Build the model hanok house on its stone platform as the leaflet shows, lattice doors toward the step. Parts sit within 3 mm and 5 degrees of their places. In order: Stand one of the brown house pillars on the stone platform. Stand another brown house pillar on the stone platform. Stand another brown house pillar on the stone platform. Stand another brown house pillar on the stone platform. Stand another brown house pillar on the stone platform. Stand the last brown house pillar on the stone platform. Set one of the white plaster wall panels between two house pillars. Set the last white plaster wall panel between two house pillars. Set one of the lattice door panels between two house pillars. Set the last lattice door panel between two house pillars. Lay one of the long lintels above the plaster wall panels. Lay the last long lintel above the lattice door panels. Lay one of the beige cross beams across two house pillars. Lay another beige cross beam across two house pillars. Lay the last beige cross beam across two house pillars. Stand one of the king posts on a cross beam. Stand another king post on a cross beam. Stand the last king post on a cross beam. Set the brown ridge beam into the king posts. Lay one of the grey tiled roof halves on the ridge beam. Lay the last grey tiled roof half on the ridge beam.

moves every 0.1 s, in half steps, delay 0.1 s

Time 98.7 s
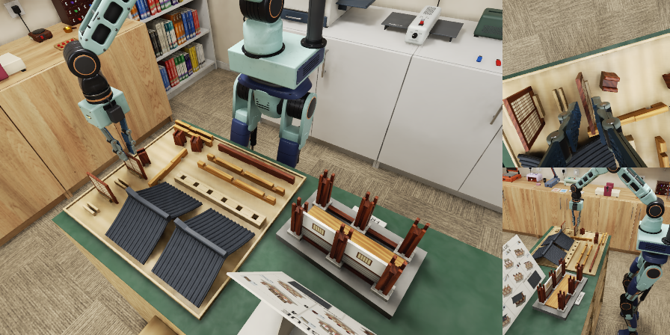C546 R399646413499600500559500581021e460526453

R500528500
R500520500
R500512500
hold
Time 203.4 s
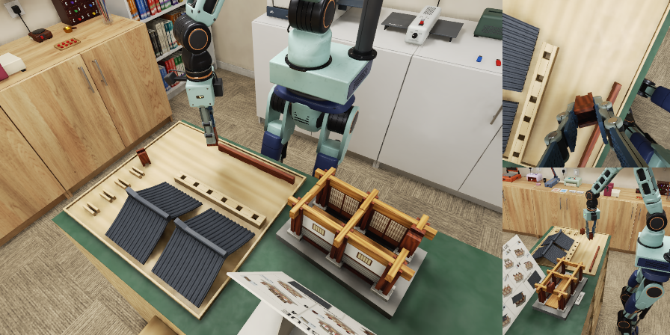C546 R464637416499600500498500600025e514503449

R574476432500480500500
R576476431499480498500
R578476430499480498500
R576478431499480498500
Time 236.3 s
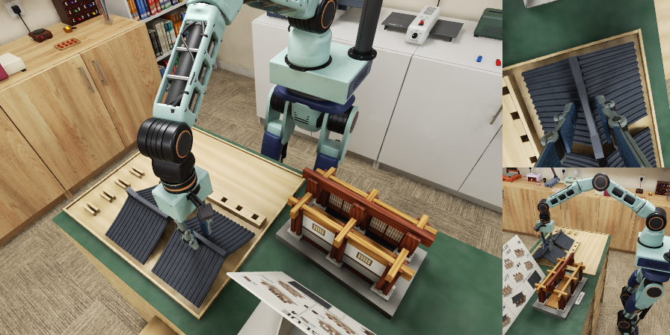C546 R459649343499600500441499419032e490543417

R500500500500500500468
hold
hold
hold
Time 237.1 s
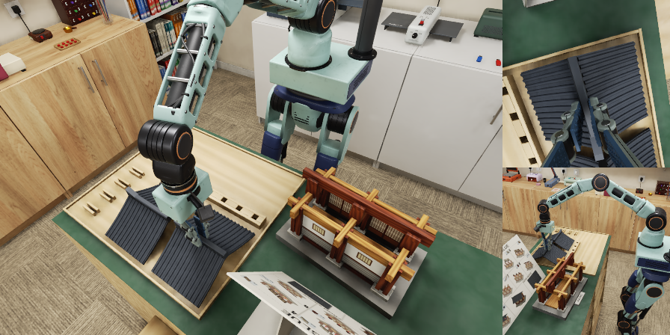C546 R459649343499600500441499419012e490543417

R500472500
R502442499
R506414501
R511404502
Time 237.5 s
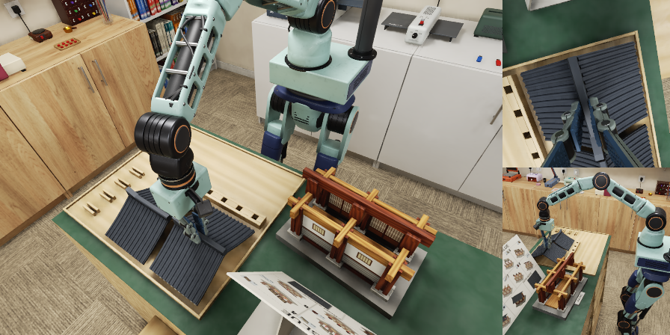C546 R459644343499600500441499419012e491540418

R520398503
R532400503
R545408504500502500500
R556412506
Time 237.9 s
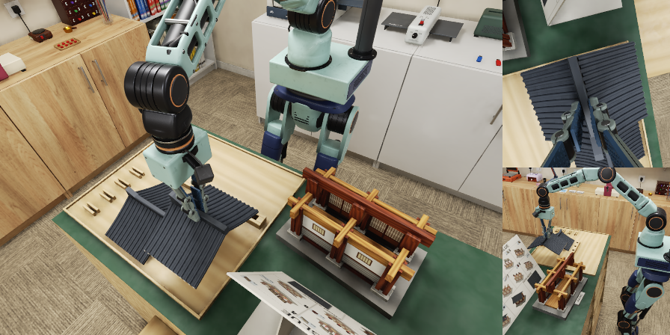C546 R464623343499600499441499419012e495530423

R569422509502504499500
R580434511
R590448511502504499500
R594460513
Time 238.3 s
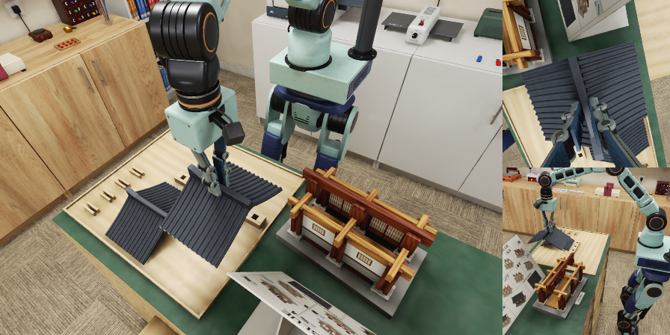C546 R478606345500600499439499421012e504519428

R600472513502504499500
R601484512502504499500
R603494511
R604502513500504500500
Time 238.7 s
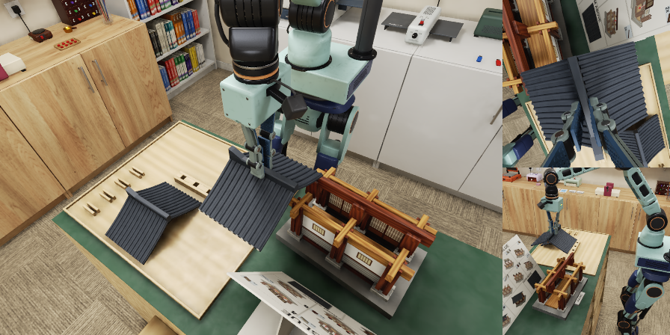C546 R499599348499600499436499423012e514511433

R602512514
R600520513502504499500
R593530511502504499500
R582538509502504499500
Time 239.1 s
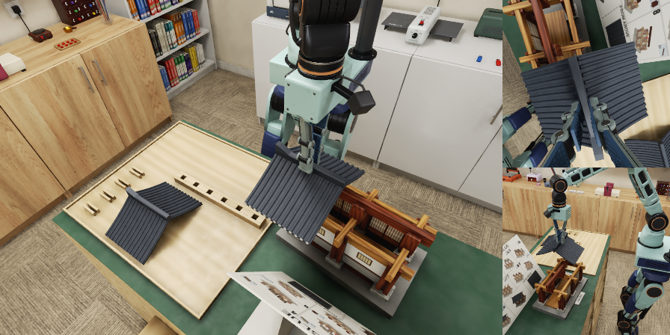C546 R522602351499600499434499425012e522507436

R560540508
R536536505499502498500
R517522503
R504506502
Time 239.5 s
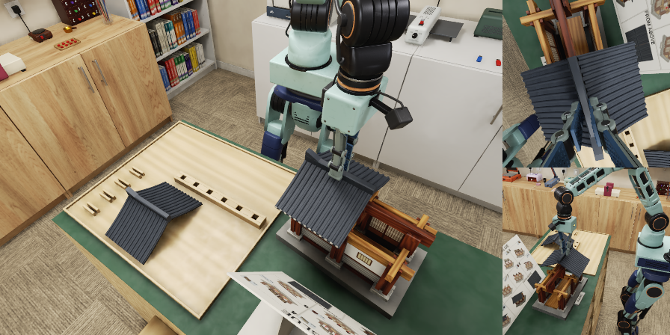C546 R536610352499600499433499426012e526508434

hold
hold
hold
R497500502
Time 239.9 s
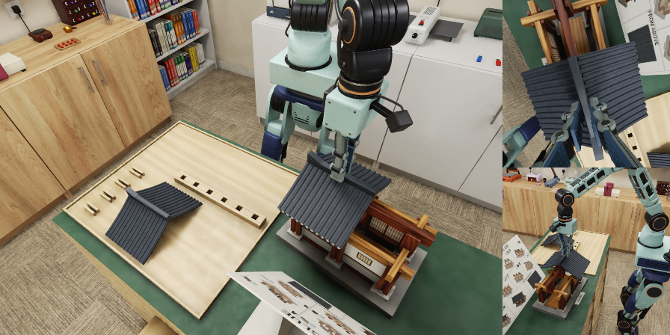C546 R536611353500600499432499426012e526508434

R494502505
R492502509
R492502509
R493502508
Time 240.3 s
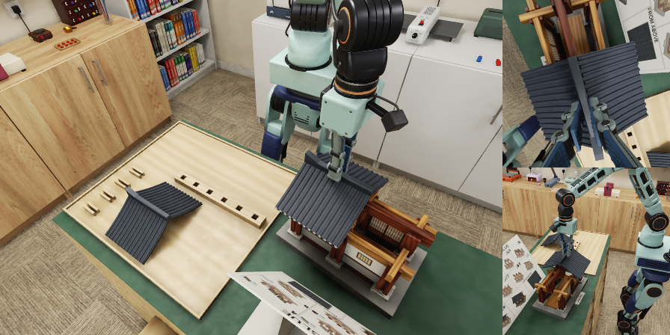C546 R535612354500600499432499426012e526507434

R492502506
R492502506500502500500
R492502509
R495504506
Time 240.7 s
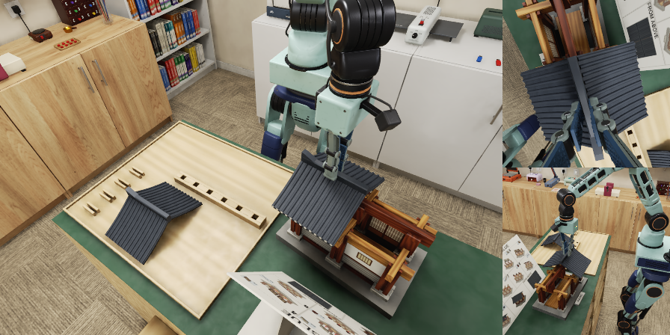C546 R533612355500600499432499427012e526507435

R497506502
R500508500
R500508500
R500508500
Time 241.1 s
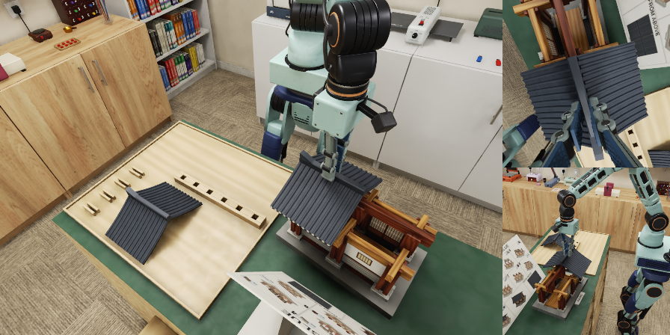C546 R532614356500600499432500427012e525507435

R500508500
R500510500
R500510500
R500508500
